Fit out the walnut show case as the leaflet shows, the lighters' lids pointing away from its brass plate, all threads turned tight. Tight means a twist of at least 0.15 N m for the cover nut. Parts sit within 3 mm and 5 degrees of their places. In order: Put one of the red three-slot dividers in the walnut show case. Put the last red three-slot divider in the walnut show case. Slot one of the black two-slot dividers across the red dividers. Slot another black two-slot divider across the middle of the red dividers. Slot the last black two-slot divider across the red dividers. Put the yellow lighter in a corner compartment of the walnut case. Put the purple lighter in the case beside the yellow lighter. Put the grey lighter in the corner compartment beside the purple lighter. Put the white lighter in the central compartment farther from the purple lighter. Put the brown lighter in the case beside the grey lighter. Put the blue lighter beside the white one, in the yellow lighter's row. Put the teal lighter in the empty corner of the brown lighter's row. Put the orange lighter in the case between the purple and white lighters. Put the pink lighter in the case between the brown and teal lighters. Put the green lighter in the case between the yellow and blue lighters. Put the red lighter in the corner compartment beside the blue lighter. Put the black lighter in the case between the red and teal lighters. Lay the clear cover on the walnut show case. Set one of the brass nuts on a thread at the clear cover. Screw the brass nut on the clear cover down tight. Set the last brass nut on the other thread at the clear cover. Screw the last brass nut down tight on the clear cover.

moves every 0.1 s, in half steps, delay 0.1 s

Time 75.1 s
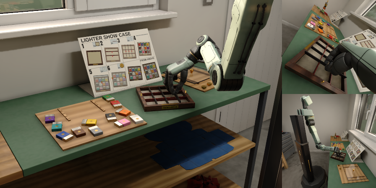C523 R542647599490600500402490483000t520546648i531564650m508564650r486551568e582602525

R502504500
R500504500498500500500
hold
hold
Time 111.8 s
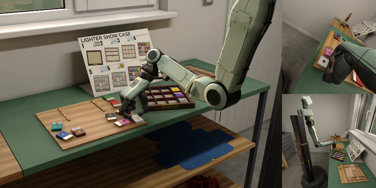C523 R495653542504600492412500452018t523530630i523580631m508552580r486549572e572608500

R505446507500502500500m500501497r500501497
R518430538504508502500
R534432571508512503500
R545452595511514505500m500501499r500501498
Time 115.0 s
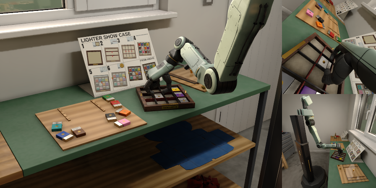C523 R522650599502599514402504481025t522525630i522586631m508554576r486551567e574603520

R491448491498498500500i500502500m500499504r500499504
R464444464496494500500m500500507r500497507
R436454435494492499500t500500499i500500499m500500507r500498509
R420470417494490499500m500500507r500499507
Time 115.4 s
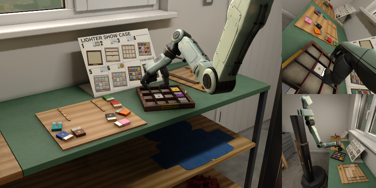C523 R515640592501599512403504478025t522526629i522587631m508554582r486548574e572603519

R414484413494488499500t500501499m500499506r500500505
R414492413492488499500m500499505r500500503
R414496413492488501500m500499503r500500502
R414496413492488501500
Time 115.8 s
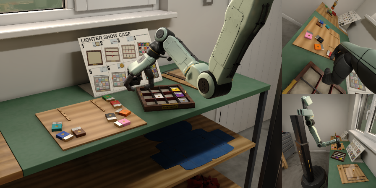C523 R495637573502600508405504469024t522527628i522586630m508553589r486549579e566604514

R414498413492488501500m500500501
R412500414492488501500
R411502412492488501500
R412502414492488501500
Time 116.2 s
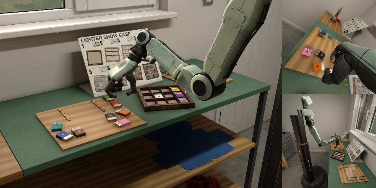C523 R474637551502600502409503459024t522527628i522586630m508553589r486549579e559603510

R412504414492488501500
R412504414492488501500
R411508412492488499500
R412510414494490501500
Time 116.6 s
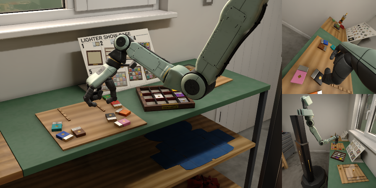C523 R457638534504600498412502452024t522527628i522586630m508553589r486549579e549600508

R414514415494490501500
R425522426494490501500
R441530442494492501500
R466534468
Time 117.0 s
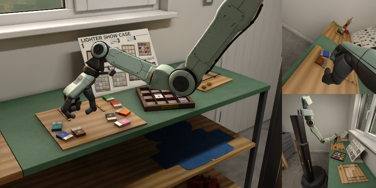C523 R441643517506600494416502445024t522527628i522586630m508553589r486549579e538596506

R487532489
R498520500
hold
hold
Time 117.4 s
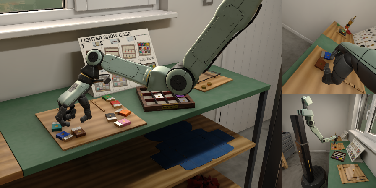C523 R439647516505600493416500445024t522527628i522586630m508553589r486549579e538596506

hold
R502514500
R504526498498498500500
R504526498
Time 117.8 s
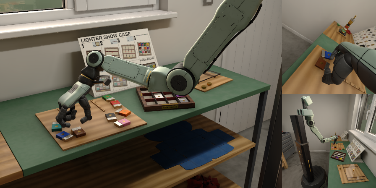C523 R440650515505600493417500445024t522527628i522586630m508553589r486549579e538596506

R500518500
R500512500
R500506500
hold
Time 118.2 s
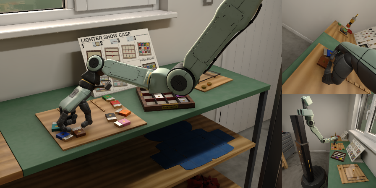C523 R440653515505600492417500445024t522527628i522586630m508553589r486549579e538596506

R500502500
Rt500501500i500499500
Rt500505500i501495500
hold
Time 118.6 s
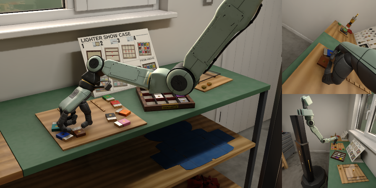C523 R440654515505600493417500445022t522528628i522585630m508553589r486549579e538596506

Ri501495500
Ri500495500
Rt500503499i500494498m500500499r500500499
Rt501510496i502489495m500500496r500500496
Rt502516494i503484492
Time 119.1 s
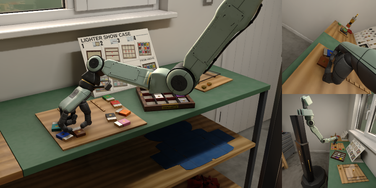C523 R440653515505600493417500445018t522530629i523581631m508553588r486549578e538596506

Rm500500496r500500496
Rt501518493i503482492m500500496r500500497
Rm500500496r500500497
Rm500500496r500501497
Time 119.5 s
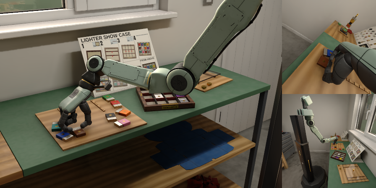C523 R440653515505600493417500445018t523530629i523581631m508553583r486549573e538596506

Rm500500496r500501497
R502496500
R502472502m500500497r500501497
R507444505502502500500m500501497r500501497
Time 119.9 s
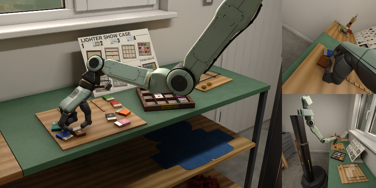C523 R440649516505600493417500445018t523530629i523581631m508553578r486550569e538596506

R535428524502504502500
R568430545504508502500
R589452560504510502500
R601474569504512502500
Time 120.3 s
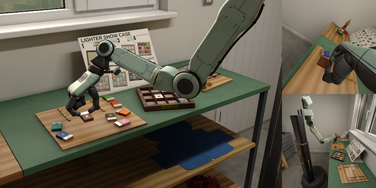C523 R455637526502600496413499450018t523530629i523581631m508554576r486551568e548600506

R605490572506512501500
R605494572506512501500
R605496572506512501500
R607498572508512501500
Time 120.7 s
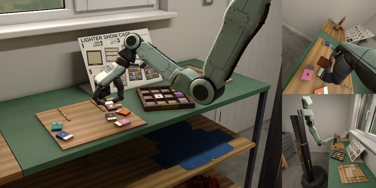C523 R475635540499600500409499458018t523530629i523581631m508554576r486551568e563605504

R605500572508512501500
R605500572506512499500
R605502572506512499500
R605504572508512499500
